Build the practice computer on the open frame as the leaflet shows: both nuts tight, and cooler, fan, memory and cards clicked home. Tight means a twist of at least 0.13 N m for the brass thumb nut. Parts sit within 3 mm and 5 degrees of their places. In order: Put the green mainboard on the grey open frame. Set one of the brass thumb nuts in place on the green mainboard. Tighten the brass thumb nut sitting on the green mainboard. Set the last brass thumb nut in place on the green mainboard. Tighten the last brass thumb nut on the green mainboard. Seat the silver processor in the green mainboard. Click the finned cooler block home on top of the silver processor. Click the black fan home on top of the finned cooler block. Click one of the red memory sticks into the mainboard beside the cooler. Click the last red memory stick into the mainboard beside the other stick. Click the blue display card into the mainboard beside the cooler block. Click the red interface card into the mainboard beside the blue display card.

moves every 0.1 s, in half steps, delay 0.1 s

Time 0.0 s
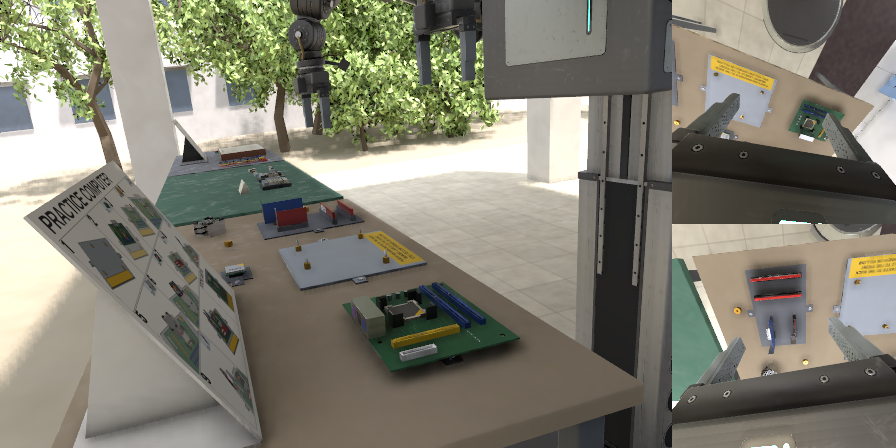C515 R485521563500600500539500408110e525428603 L546502467500600500540500408110e555414407

hold
L500500492500492500500
L499502481500482500500
L499502460500464500500
L499504441500446500500
L498506422500428500500e513506427
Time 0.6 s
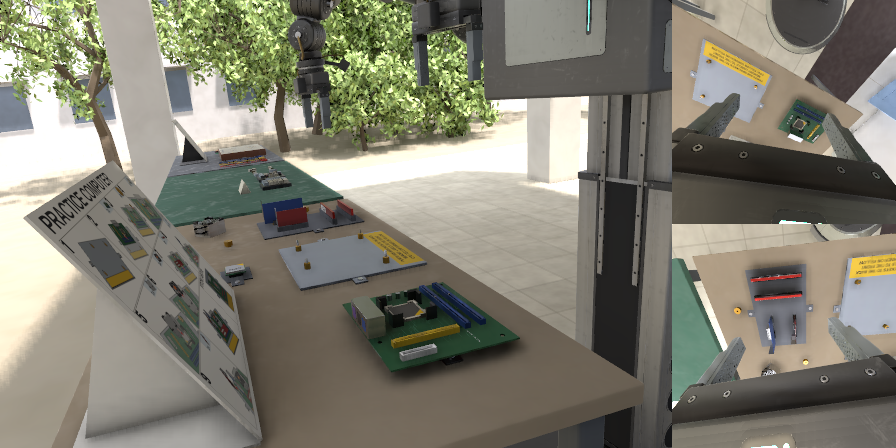C515 R485522563500600500539500408110e525428603 L546502462500600500556500417110e555415404

L497506405500412500500e530492419
L497506397500404500500e539492411
L498506395500400500500e537504409
L499508396500400500500e535516408
L498508395500400500500e541518412
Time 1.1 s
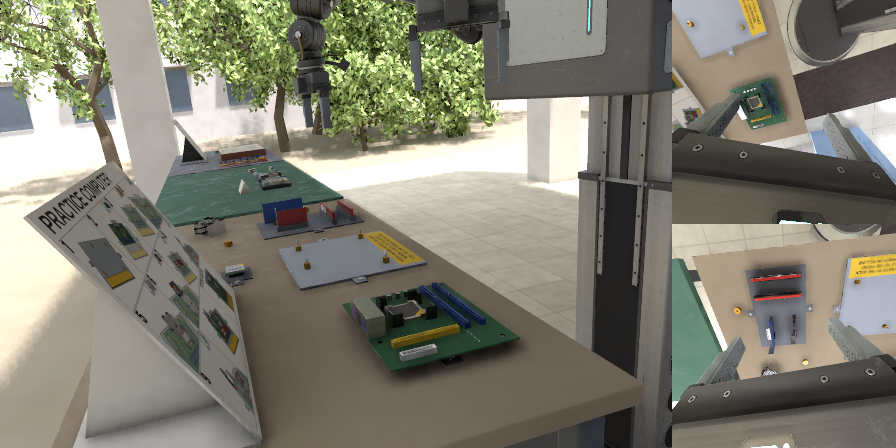C515 R485521563500600500539500408110e525429603 L545504437500600500599500483110e562415382

L496508394498400499500e550506421
L496506394498400499500e558496432
L498506395500400500500e560500432
L499506396500400500500
L497508397498402499500e552510442
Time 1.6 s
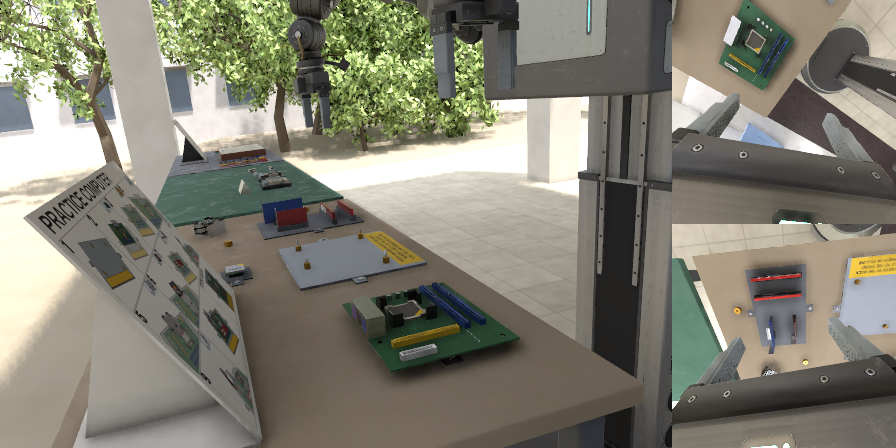C515 R485521563500600500539500408110e525428603 L544506410500600501574500567110e576417361

L496508394498400499500e556502452
R500500500 L495506396498400499500e555506454
L497506397500400500500e551518455
L497508397498402499500e548520458
L498508395498402501500e544506471
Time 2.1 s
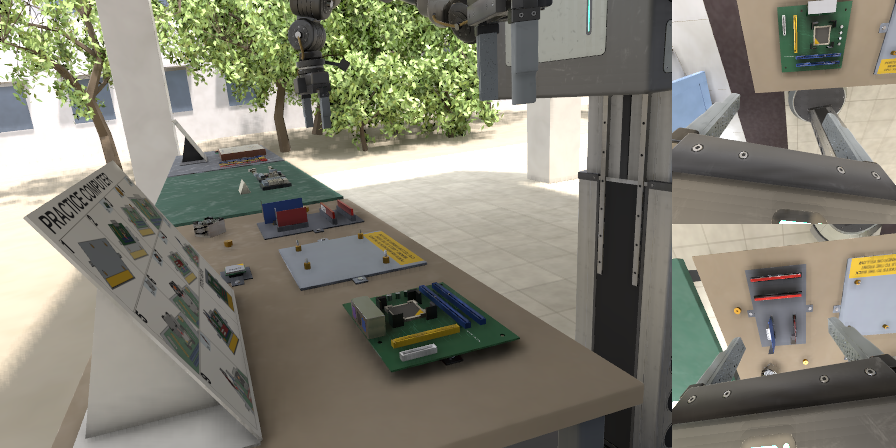C515 R485521563500600500539500408110e525428603 L544508383500600501494499600110e590421348

L497506397498402501500e541506475
L496506399498402499500e535514475
L498506408498412499500e526522476
L497506420498424499500e518520480
L497504439500442500500e512514487
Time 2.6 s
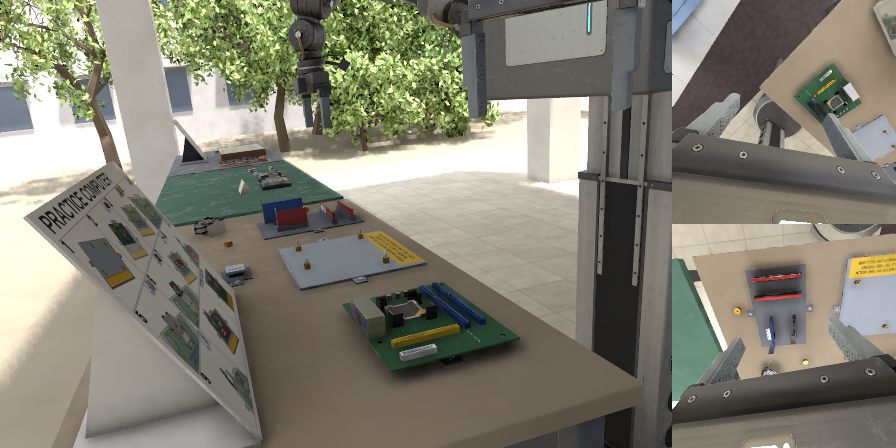C515 R485521563500600500539500408110e525429603 L543510357500600500421500562110e600425340

L498504458500460500500
L499502477498478499500
hold
hold
hold
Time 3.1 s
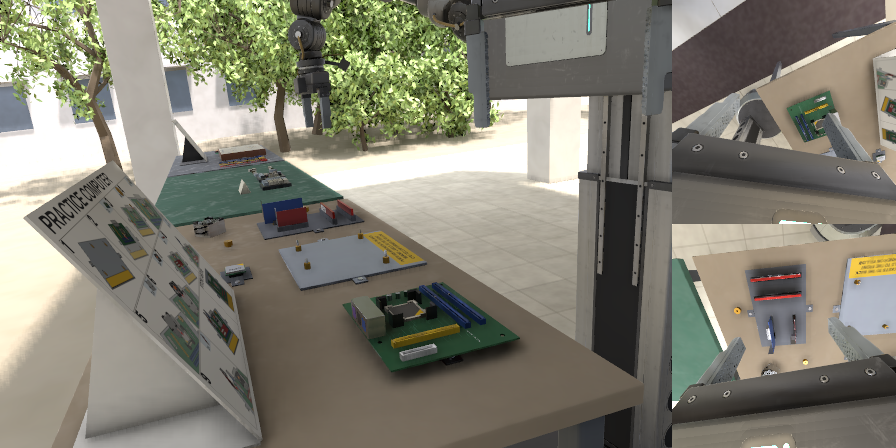C515 R485521563500600500539500408110e525428603 L543510349501600500408500539110e601427338

hold
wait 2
R501502502498502499500
R504506507496504501500
R505510510494506500500
R507512510492506500500e517518522
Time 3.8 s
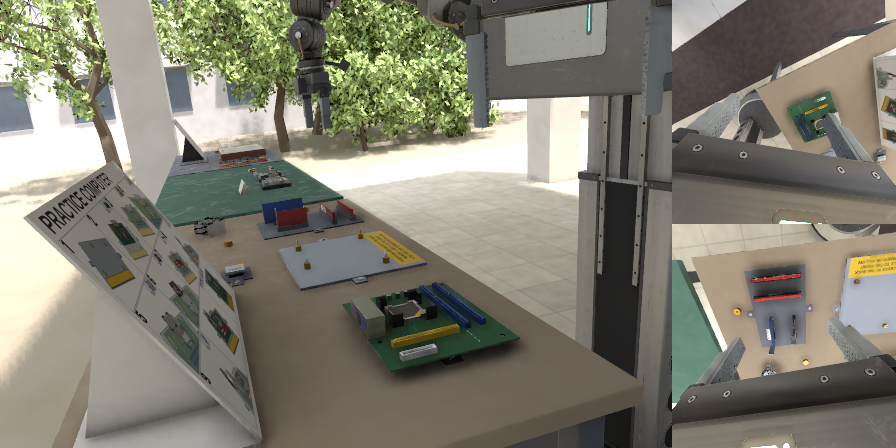C515 R486522563500600499538499408110e526430605 L542510349501600500408500540110e601427338

R510516509490508499500e520520525
R512520508486510498500e524530532
R513526504484510497500e525542536
R515532500482510499500e527548537
R516538494480510498500
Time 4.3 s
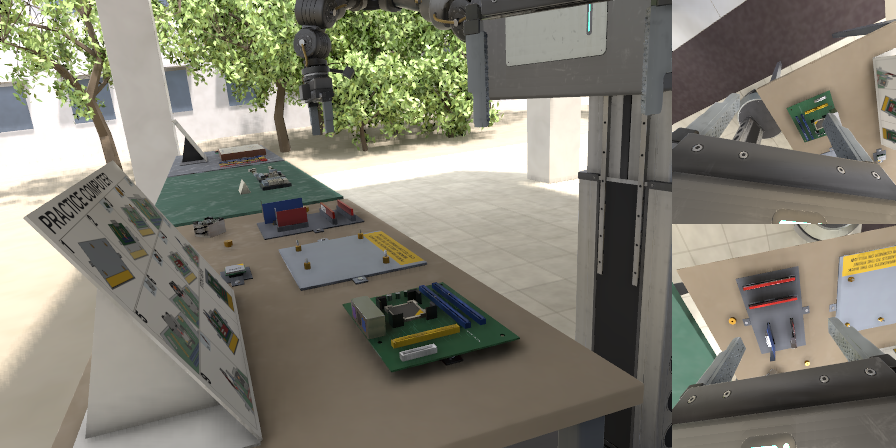C515 R488527565501599488531488406110e531437612 L543510349500600500408500540110e601427338

R517542484476508495500
R517546470474508495500
R517550455472506496500
R518552441470502495500e509590517
R516550423469500493500
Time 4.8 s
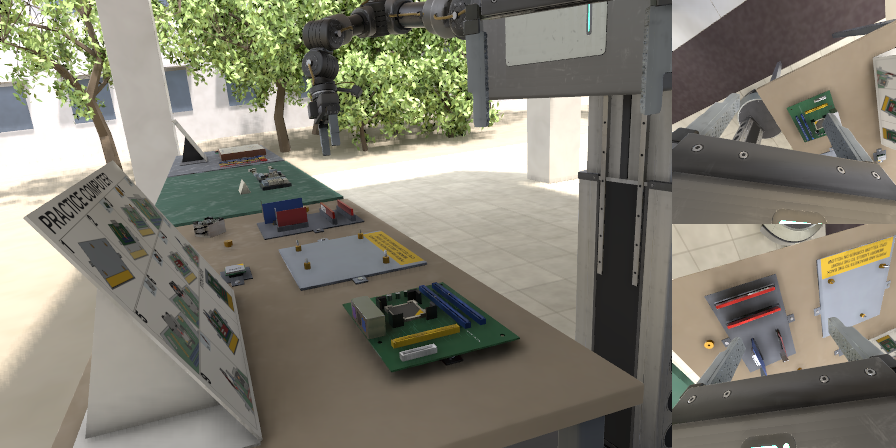C515 R492538560502594467523467408110e537455621 L543510349501600500408500540110e601427338

R516548405467496492500e489604495
R516544390466492494500e480600484
R517536372466488494500e469600470
R521524358468482495500e455598453
R522512346468478497500e445590440
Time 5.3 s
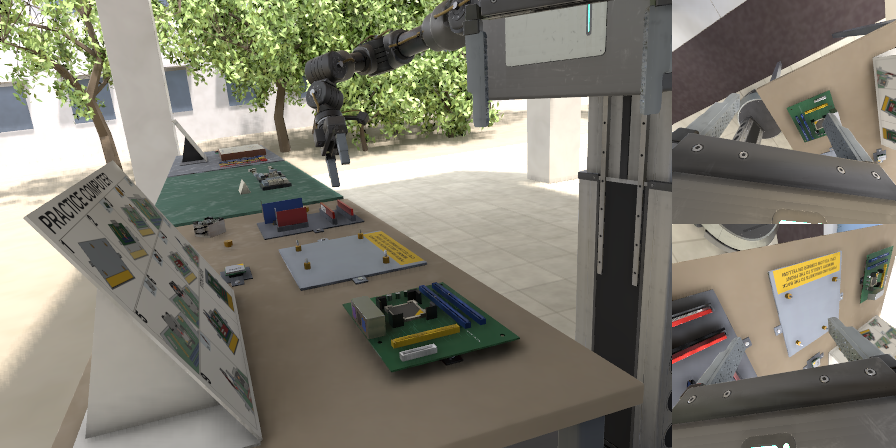C515 R498551531512578439525438425110e530487615 L543510349500600500408500540110e601427338

R529502340470474497500e437582425
R536492335473470500500e428566412
R542480335476464503500e419546399
R551472340478462504500e416530388
R559466349481458507500e417512380
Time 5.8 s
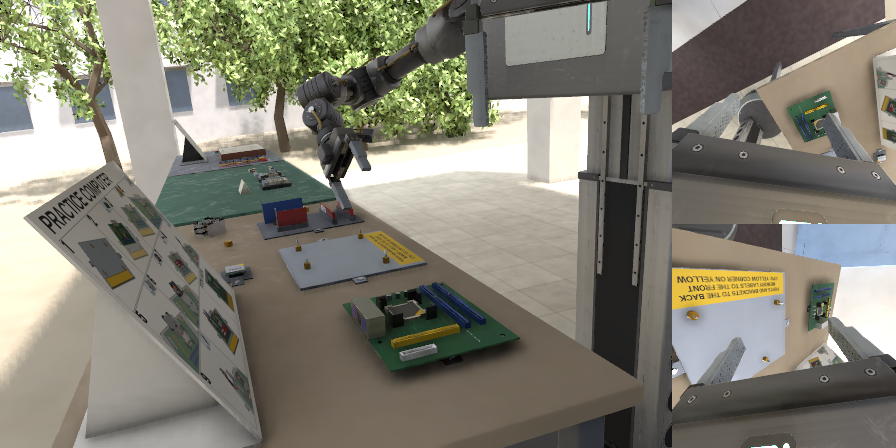C515 R505550493529563428540424449110e515501597 L542510349501600500408501540110e601427338

R566464361486456511500e418492374
R572466377492456514500e423472371
R574468390494456519500e429454365
R573474409500456523500e441440368
R570480427503456524500e450424366
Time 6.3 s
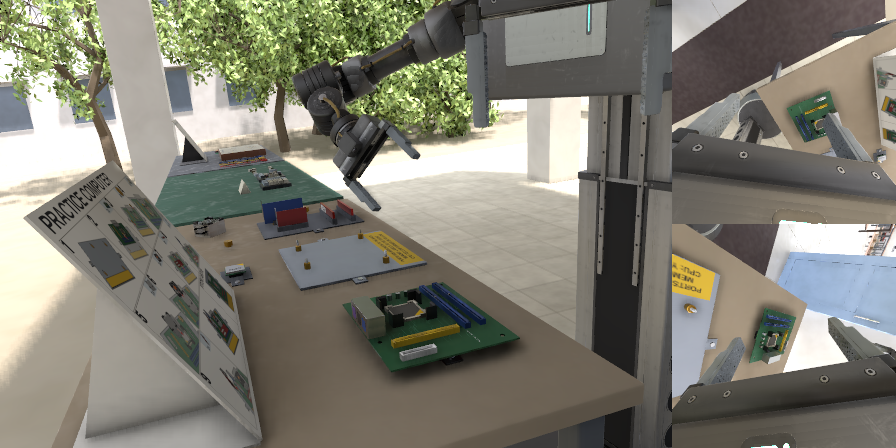C515 R523542458549560437562425478110e495498564 L542510349501600500408501540110e601427338

R561490443507458527500e462410374
R547498460510462530500e475400380
R538504471511464533500e487398381
R525508485513466533500e502400394
R510512495515470534500e510398403
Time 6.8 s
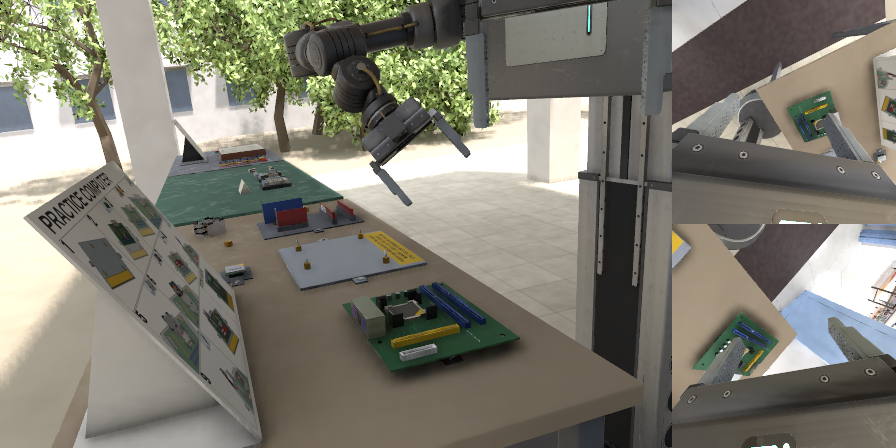C515 R537540444551576460583444500110e487475531 L543510349501600500408501540110e601427338

R497514503517472534500e521396406
R485512508517476534500e529402417
R476510512515480534500e534408429
R467506513514482531500e537418438
R462502516514484531500e539426445
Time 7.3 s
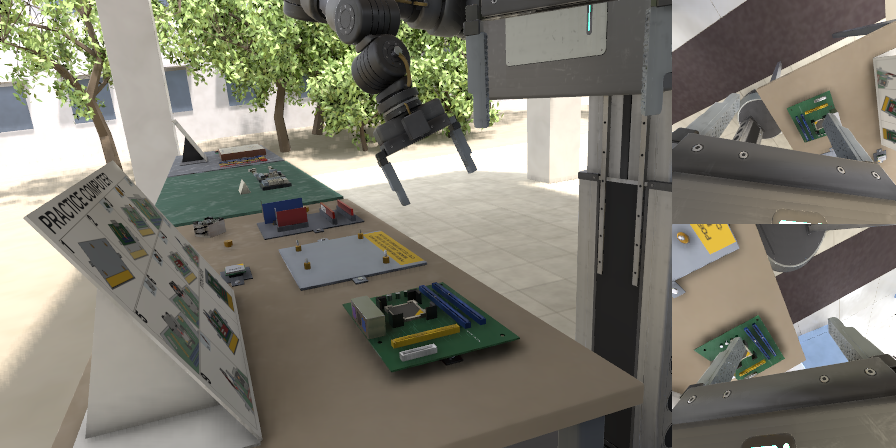C515 R536543444533593482594470515110e492450509 L543510349501600500408501540110e601427338

R459500517514488529500e542432450
R460498515513490527500e540440456
R461494511510492524500e538448463 L500498500
R466494511509494519500e534458470
R471494512508496515500e528468477
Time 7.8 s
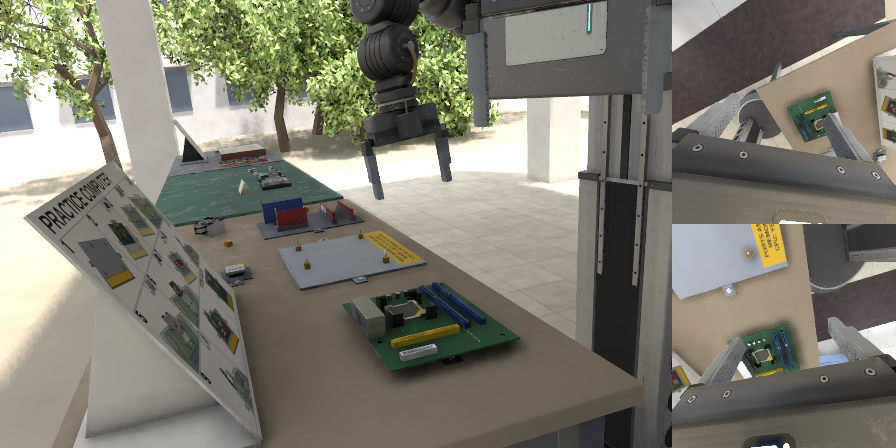C515 R526543448510599495597492524110e503433497 L543510349500600500408500540110e601427338

R476494510505496512500e522476483
R484494506503496509500
hold
hold
R500500500
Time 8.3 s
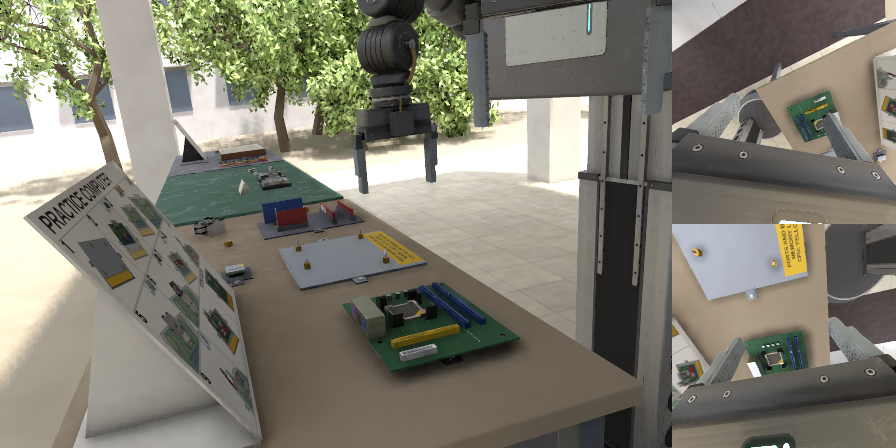C515 R521541450500600500596500527110e507428493 L543510349501600500408500540110e601427338

hold
hold
B503500500
B513500500
B528500500
B542500500
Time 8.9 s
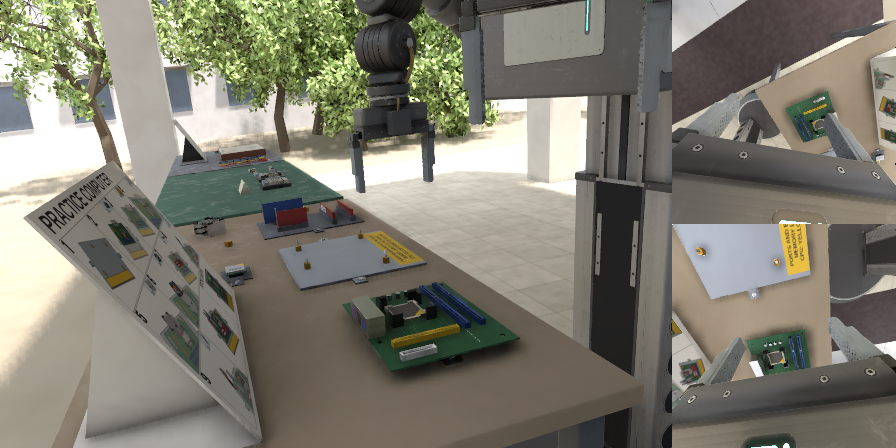C515 R518541449500600500596500527110e505428492 L540509348500600500408500540110e599427337

B550500500
B551500499
B545500499
B532500500
B516500500
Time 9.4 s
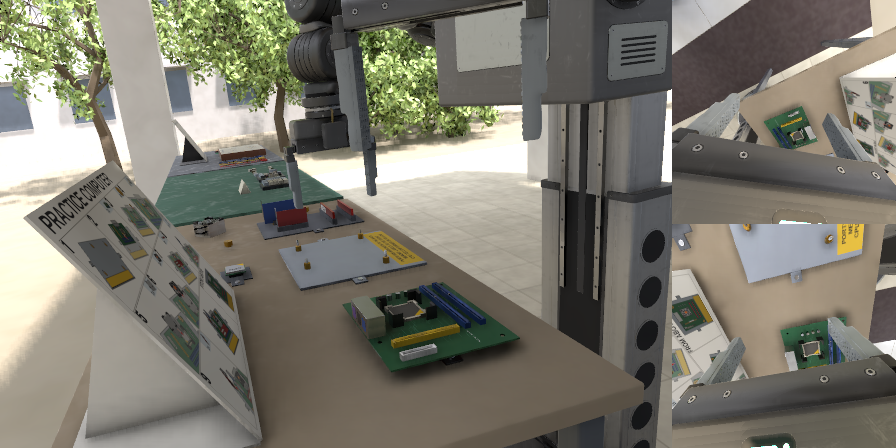C515 R493542438501600500596499527110e483428482 L514511337501600500408501540110e576427328

hold
hold
L505496504499500502500
hold
hold
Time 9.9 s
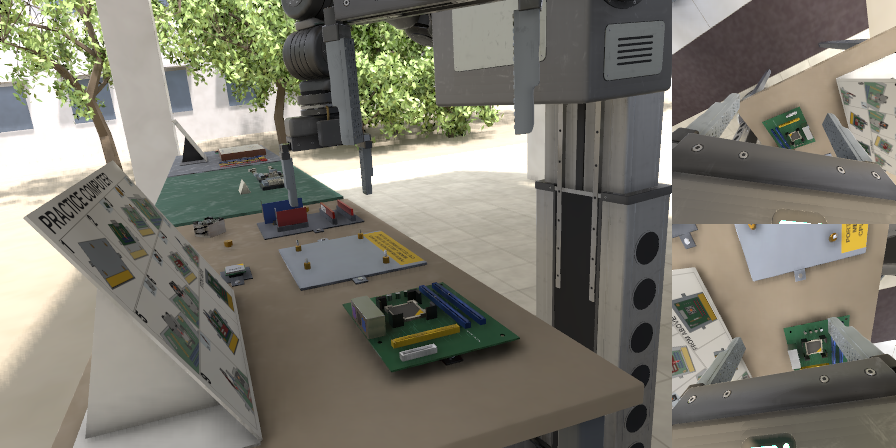C515 R493541438500600500596500527110e479428481 L515510337500600500408500540110e572427326

hold
hold
hold
hold
hold
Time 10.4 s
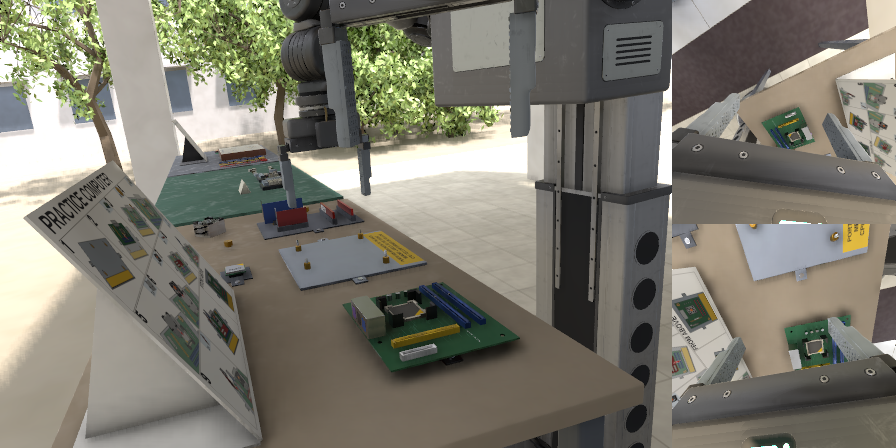C515 R492541438500600500596500527110e479428481 L514510337500600500408500540110e573427326

R503508482500500500460
R509518463500500500460e500534473
R519532437500500500460e503558453
R522544417500500500460e507578440
R525558401500500500460e518598426
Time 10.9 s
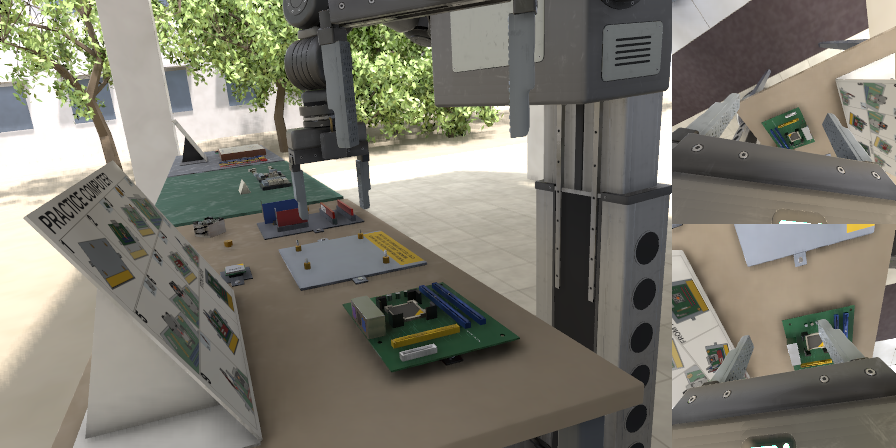C515 R494546428500600500596500527079e479434475 L514510337500600500408500540110e573427326

R524564397499502502466e526610424
R524570405e532608432
R521568423e535596444
R515558450e530574461
R507542475
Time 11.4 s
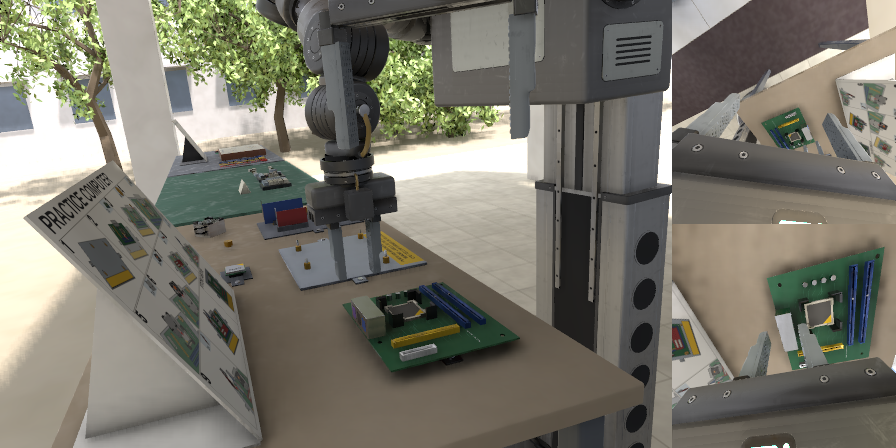C515 R501564404500600501597500526038e488463456 L514510337500600500408500540110e572427326

R501524490
hold
hold
hold
R500518500e499522502
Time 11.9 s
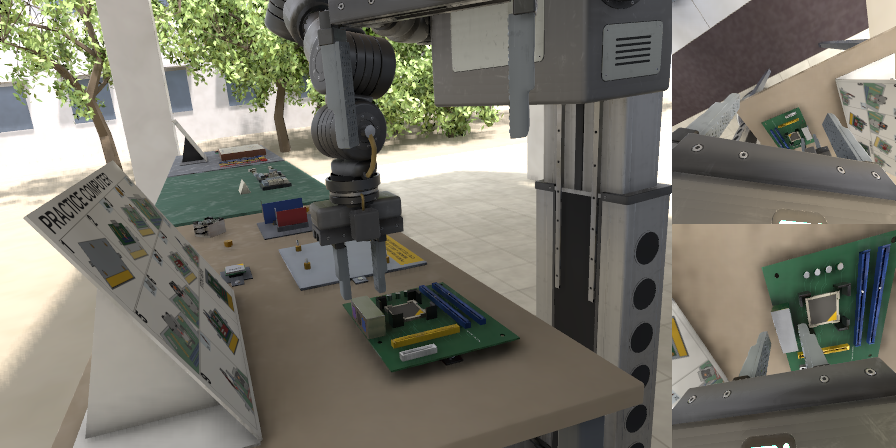C515 R501567403500600500597500526038e489466455 L514510337500600500408500540110e572427326

R500538500e499546504
R499548502501500498500
R499542502
R500526500
Re501514504
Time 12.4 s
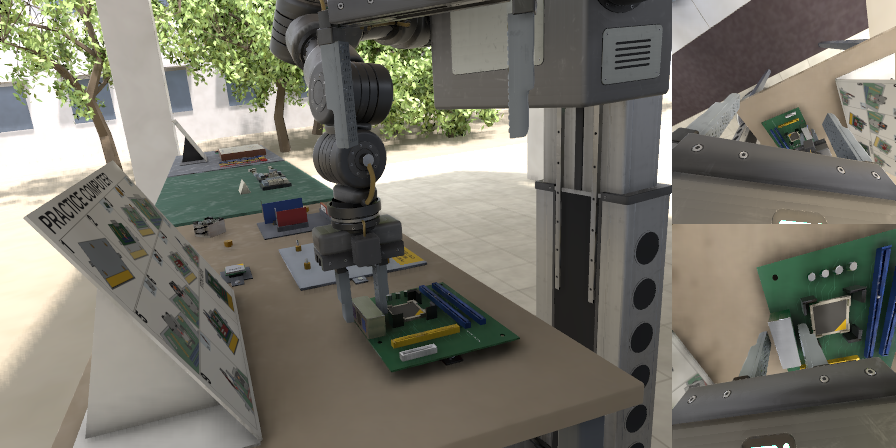C515 R501577403501600501597499526038e490476454 L514510337500600500408500540110e573427326

hold
R499500502
hold
hold
R500498500500500500462
hold
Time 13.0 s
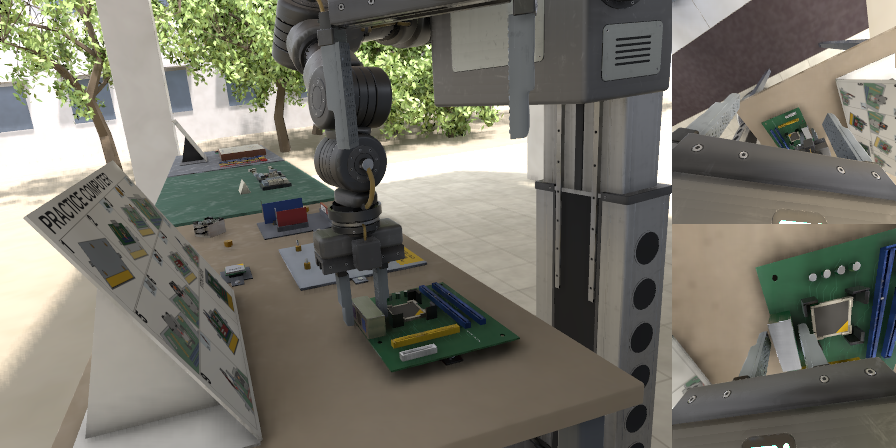C515 R501577403500600500597500526038e490477455 L514510337500600500408500540110e572427326

hold
hold
hold
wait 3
R502498501
R502484501
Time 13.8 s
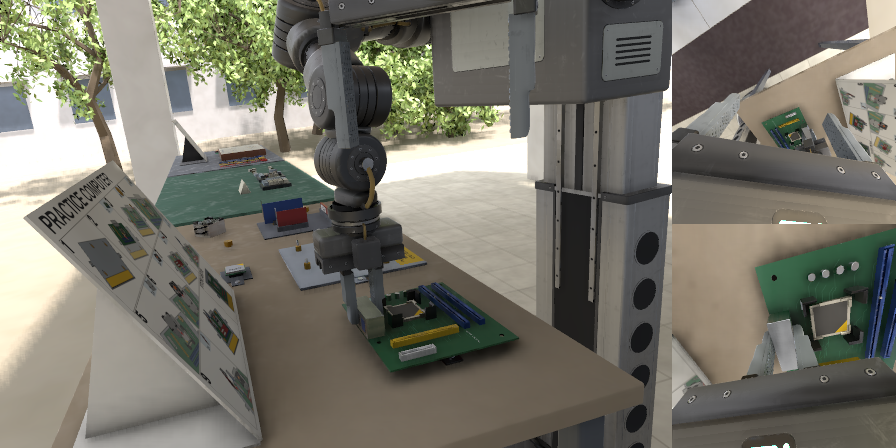C515 R501577403500600500597500526024e490477455 L514510337500600500408500540110e573427326

R498468506
R490458526
R482458553
R473464584
R464470608e425468591
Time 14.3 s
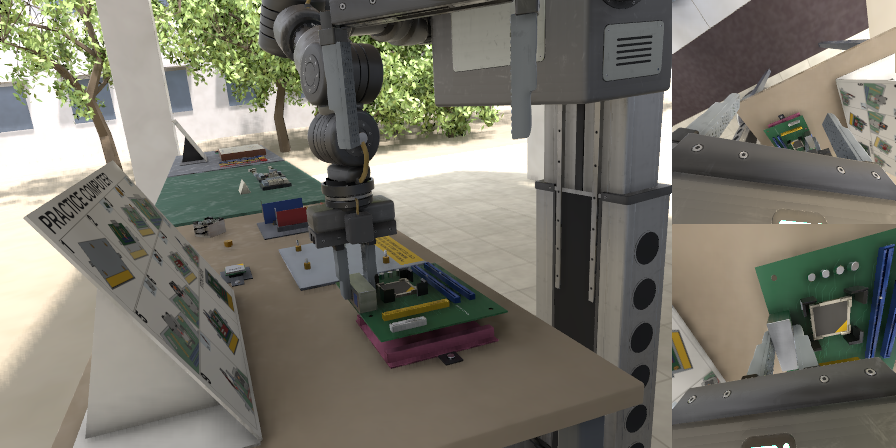C515 R498569410500600500597500526024e484471460 L514510337500600500408500540110e573427326

R458478621e428470602
R457484625e432474609
R459488625500500500500e442478612
R461492626
R459496624
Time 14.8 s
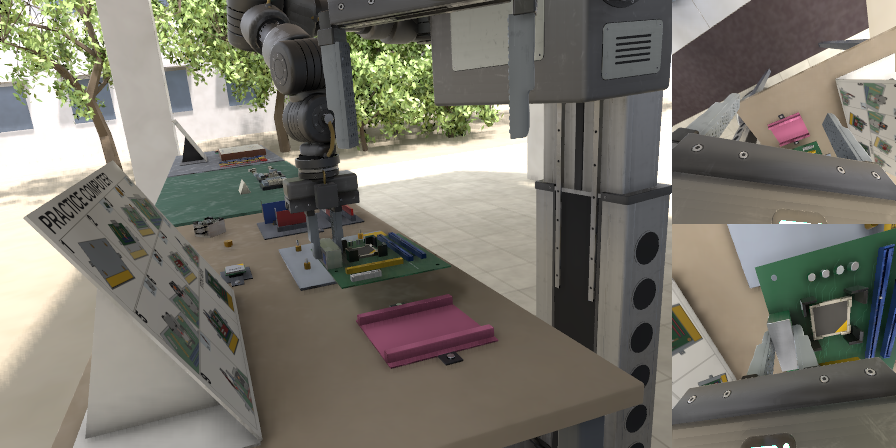C515 R487564444499600499597501526024e464464492 L514510337500600500408500540110e572427326

R459500625
R459502625501500498500e475494628
R460506622e484494625
R462514614e493500617
R466520601
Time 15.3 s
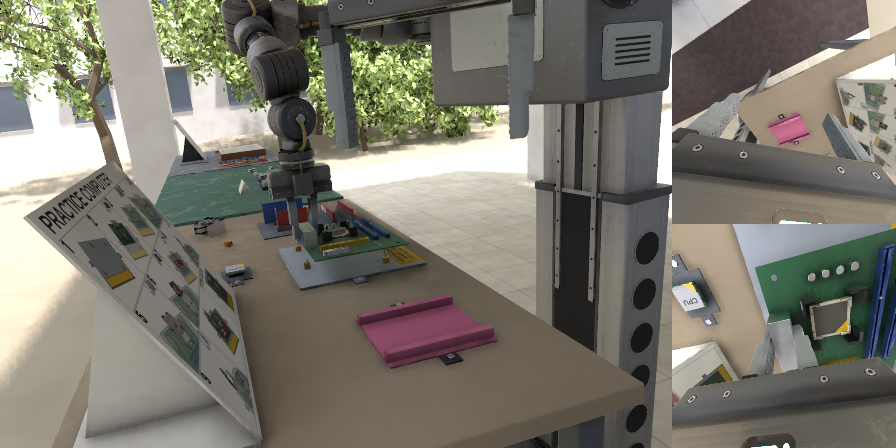C515 R477565473500600499596500526024e458463518 L514510337500600500408500540110e573427326

R477526570
R489526538
R496518513
hold
hold
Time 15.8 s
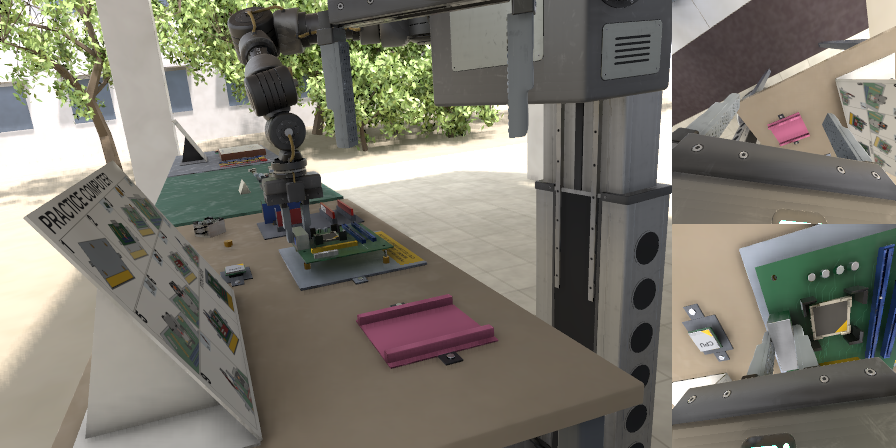C515 R472571486500600500597500526024e458467534 L514510337500600500408500540110e572427326

hold
hold
R502500501501500498500
R506502500
R506506500502500499500
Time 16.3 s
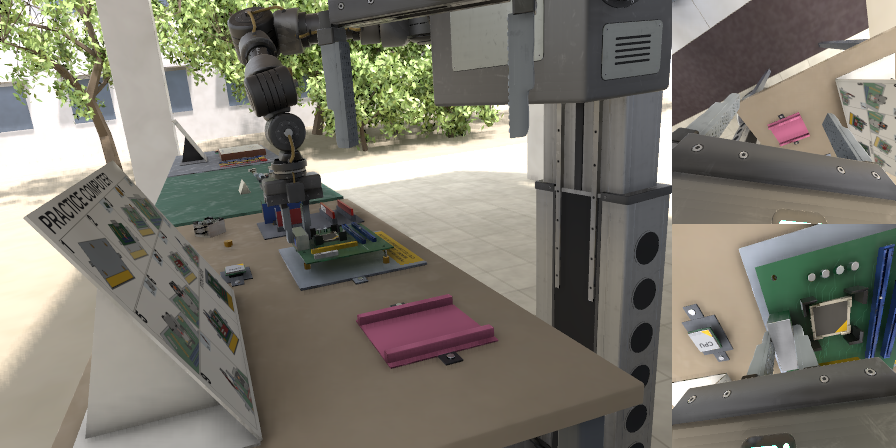C515 R473571486500600500597500526024e458467534 L514510337500600500408500540110e572427326

R504508501
R502510501
R502510501
R502510501
R502510501
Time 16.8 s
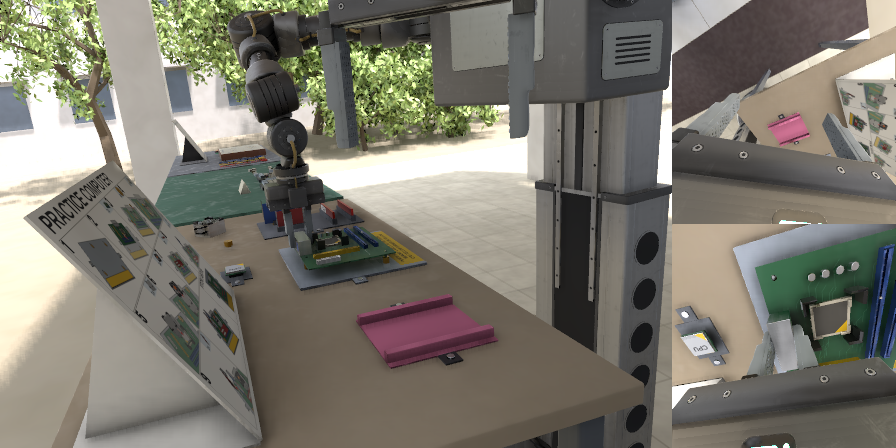C515 R473574486500600501597500526024e458469533 L514510337500600500408500540110e572427326

R502510501
R502508501
R502506501
hold
hold
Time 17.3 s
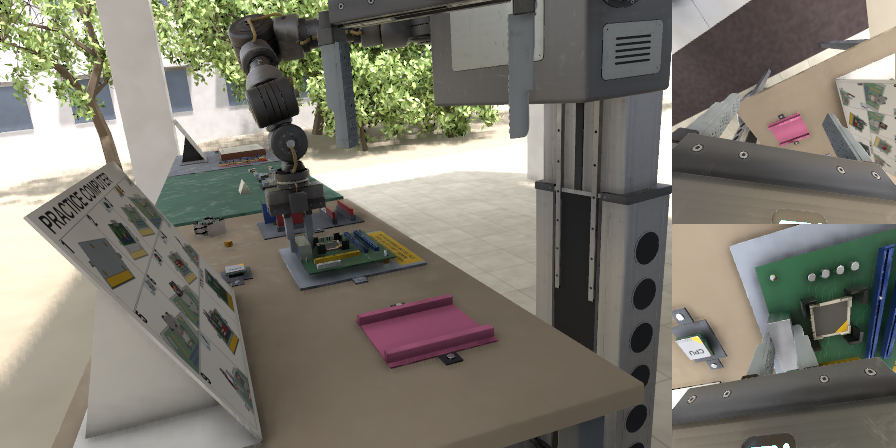C515 R473576486500600500597500526024e458471533 L514510337500600500408500540110e572427326

R500498500
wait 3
R502500501500500500511
hold
hold
R500500500500500500500
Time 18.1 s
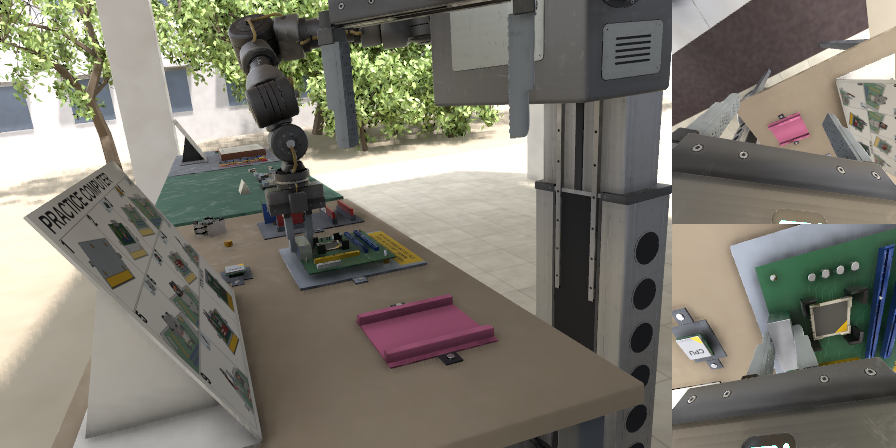C515 R473576486500600501597500526030e458471533 L514510337500600500408500540110e572427326

R500494500
R500478500
R499464502500500500505
R501454504500498500500
R501452517502494501500
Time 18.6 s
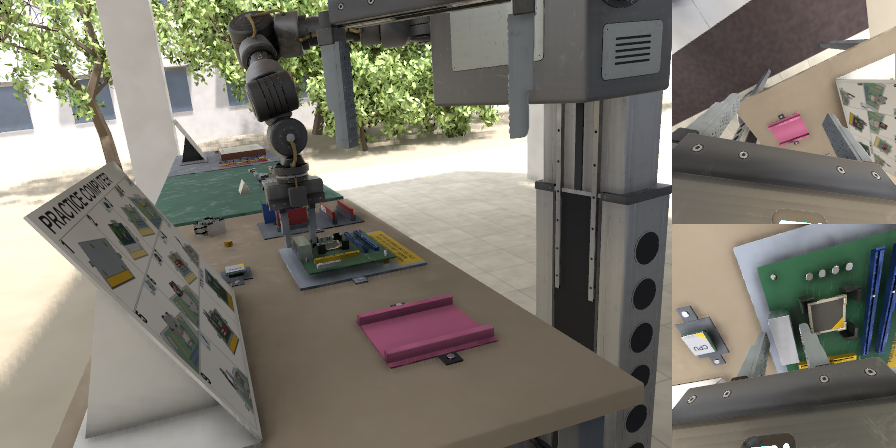C515 R473572486500600500597500526040e458468534 L514510337500600500408500540110e572427326

R497454539500484500500
R495462565500474500500
R496464593500464500500
R496466612500456500500
R494470619501452498500e551494638
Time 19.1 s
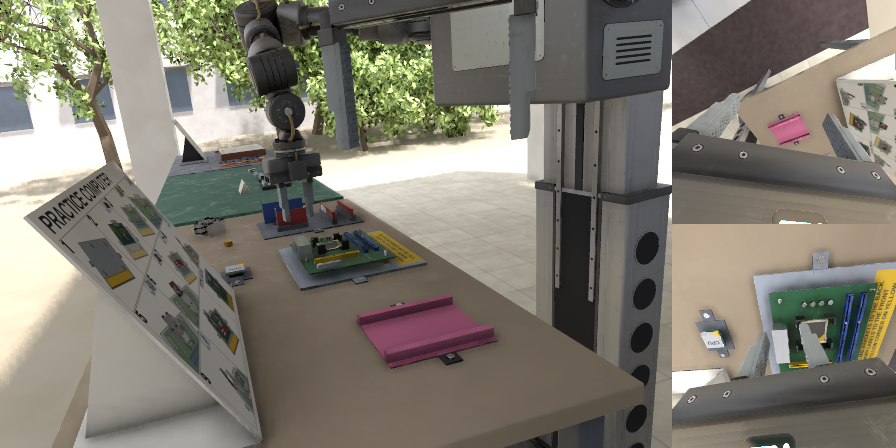C515 R473561499500600501590500543040e461460549 L514510337500600500408500540110e572427326

R494474619501452498500
R495478622500450500500
R495482622500450500500
R495486622502450501500
R495490622502450501500
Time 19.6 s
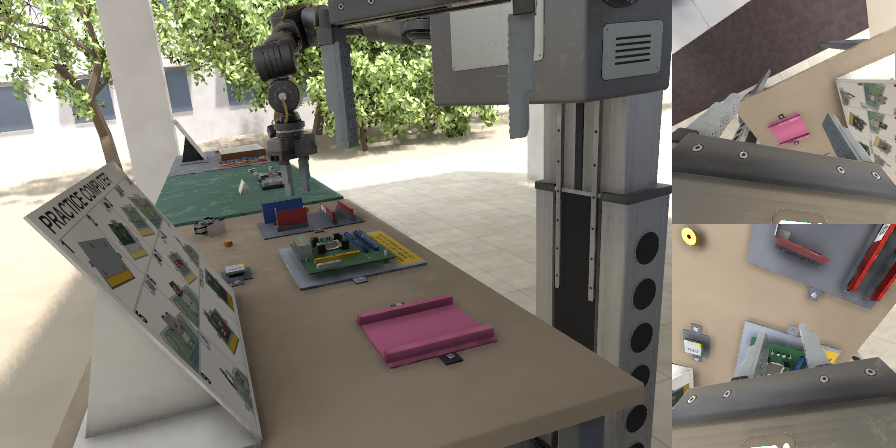C515 R471555530500600500564500577040e479460584 L514510337500600500408500540110e572427326

R495494622500448500500
R494498621500450500500
R494504621502450501500
R495512622502450501500
R495522622502448499500
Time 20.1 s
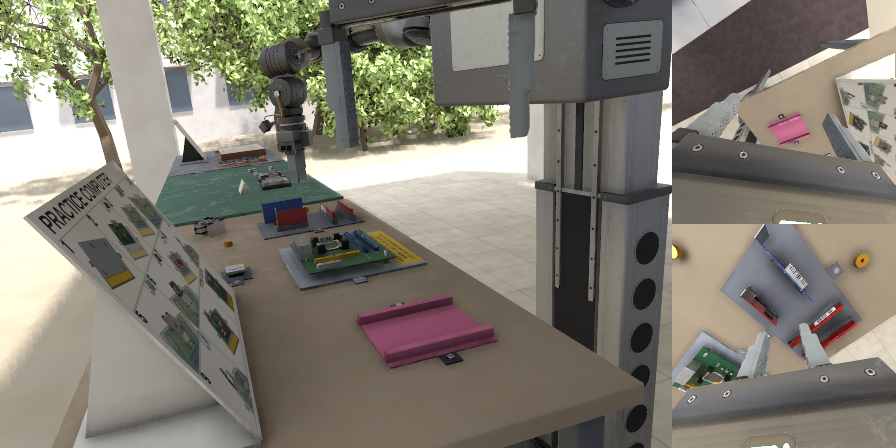C515 R469553561500600499525501597040e504467607 L514510337500600500408500540110e572427326

R494532619501450498500
R494546613500454500500e544506521
R494560598501460502500
R494572576502468501500
R494572548502478501500
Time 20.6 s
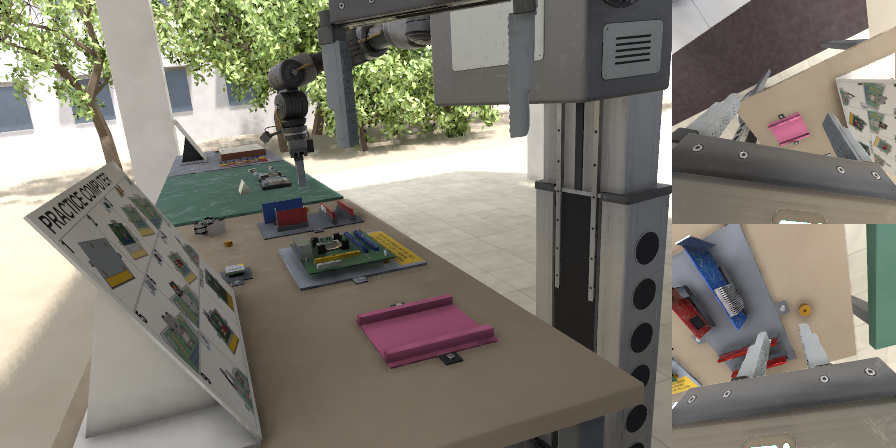C515 R469563590501600499484501599040e519471614 L514510337500600500408500540110e572427326

R495560524501488502500
R498540508501496502500
R498518499
hold
hold
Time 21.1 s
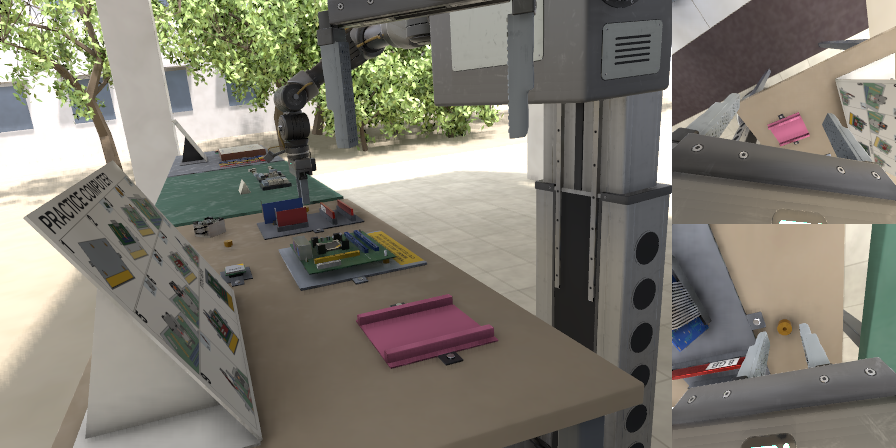C515 R468576597500600500474500597040e515472612 L514510337500600500408500540110e572427326

hold
R500500500
hold
R501510502
R501524502
R501532502
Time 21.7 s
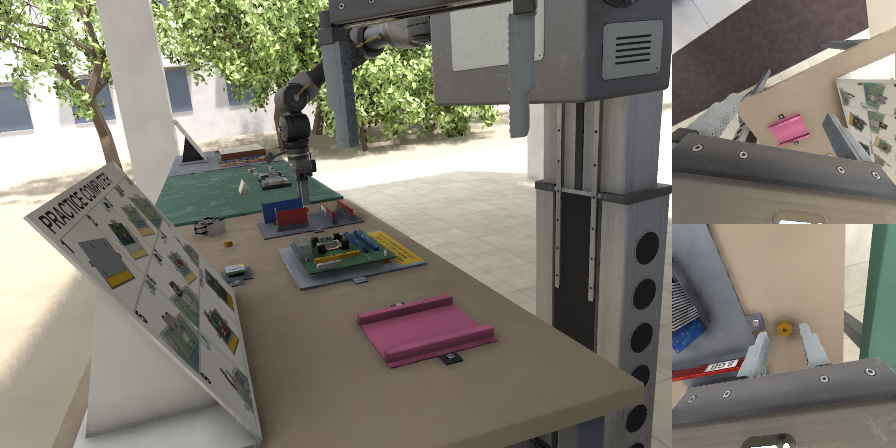C515 R468578598500600500474500597040e514472612 L514510337500600500408500540110e572427326

R500530500
R500520500
hold
hold
hold
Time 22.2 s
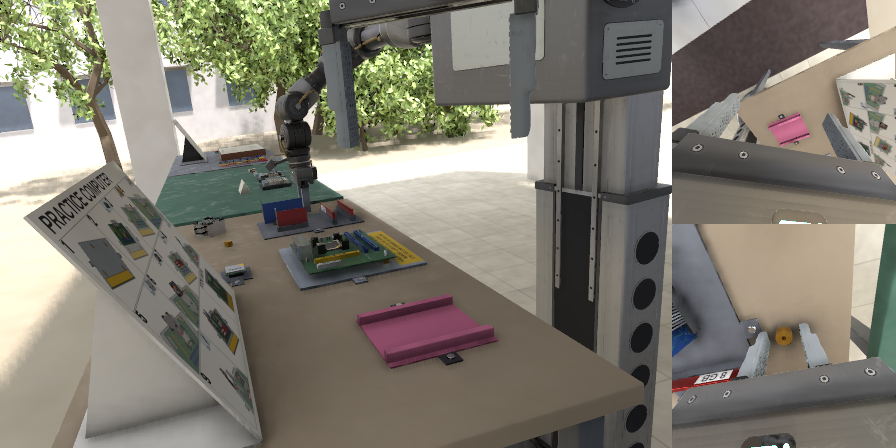C515 R468582598500600500474500597040e512472611 L514510337500600500408500540110e572427326

hold
R500504500500500500460
hold
hold
hold
hold
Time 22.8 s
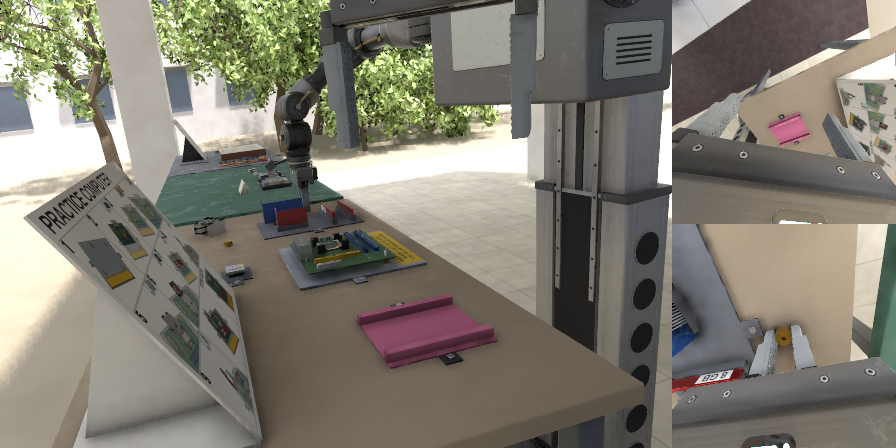C515 R468582597500600499474501597020e512472611 L514510337500600500408500540110e572427326

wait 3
R499496502
R499480502
R504458493500494500500
R516442475500482500500
R528438454500466500500
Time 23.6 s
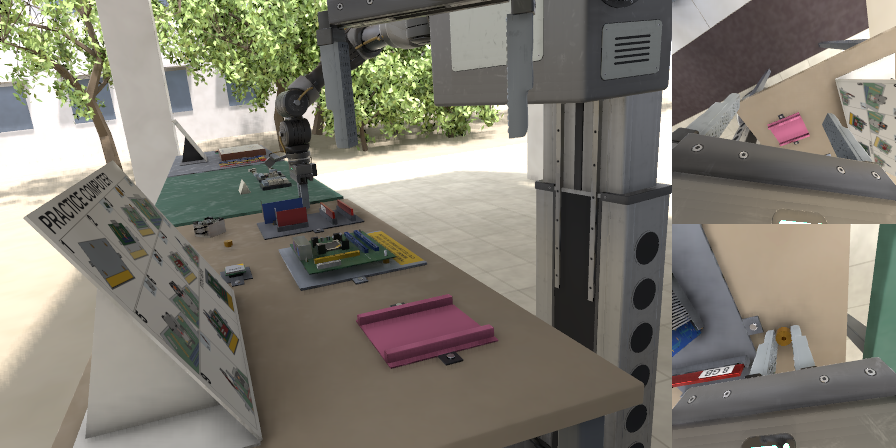C515 R468579597500600500473500596020e515472612 L514510337500600500408500540110e572427326

R540442428501448498500
R546452409501432498500
R546462395501420498500
R542472385501414498500
R536478379499410498500
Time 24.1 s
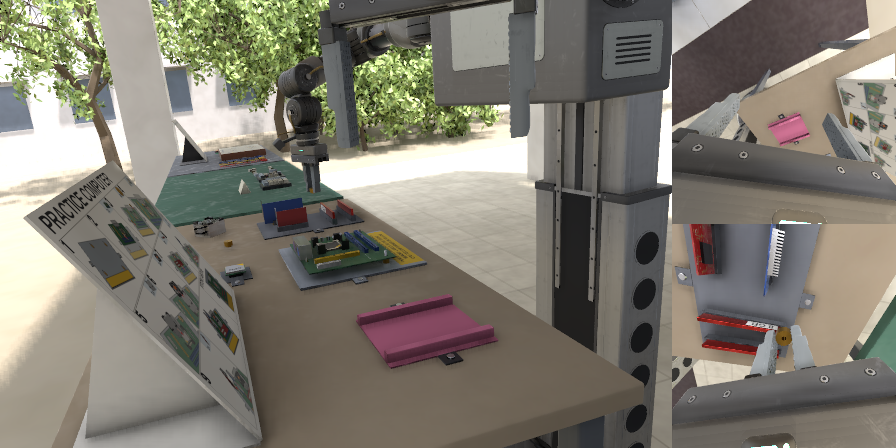C515 R478565579500600500431499572020e519470614 L514510337500600500408500540110e572427326

R528484377499410498500
R518490376498408499500
R506494373498406499500
R494498371499406498500e371500399
R485502375501408498500e375500386
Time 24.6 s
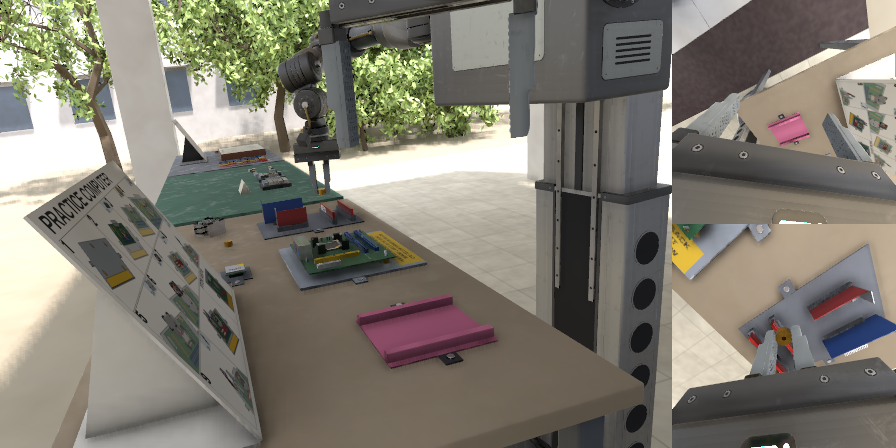C515 R484561547500600500400500499020e496471601 L514510337500600500408500540110e572427326

R474506376500410500500e386492377
R467512380500414500500e403494376
R460520388498418499500e425496380
R459528398498426499500e444510394
R460532417498440499500e462518416
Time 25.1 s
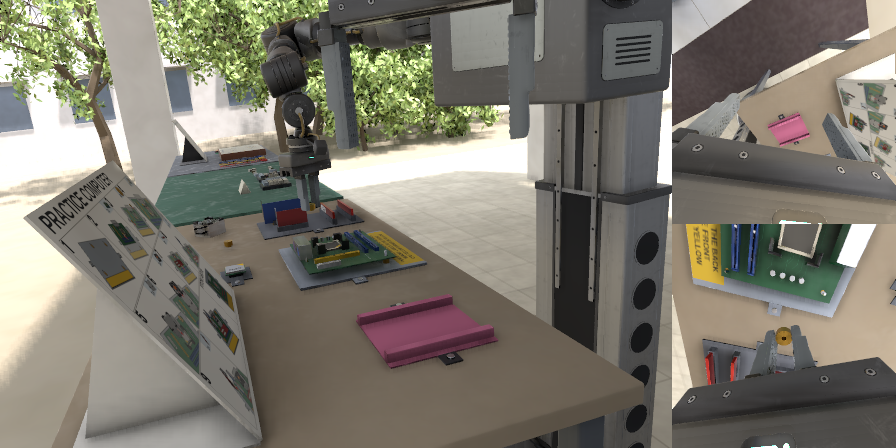C515 R476564513501600500436501423020e466470564 L514510337500600500408500540110e573427326

R469538441499456502500
R482538470499476502500
R493532490500490500500
hold
hold
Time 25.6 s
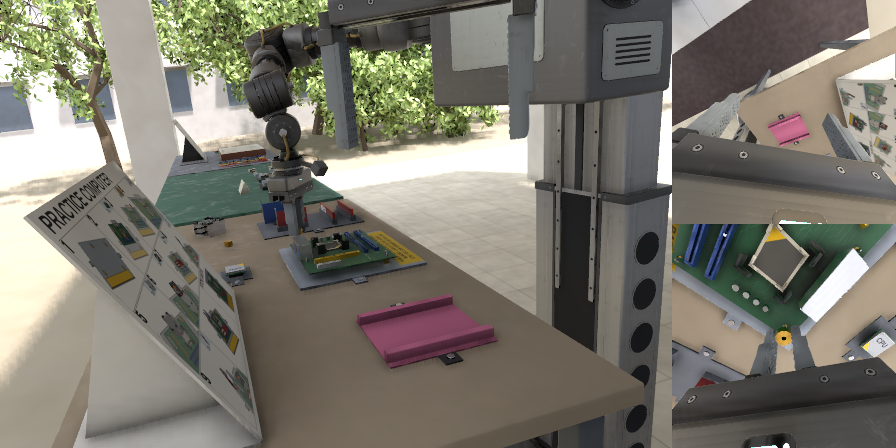C515 R470573502501600501459501409020e463476555 L514510337500600500408500540110e572427326

hold
R500500500
hold
R500504500
R498508501499500502500
R498510501
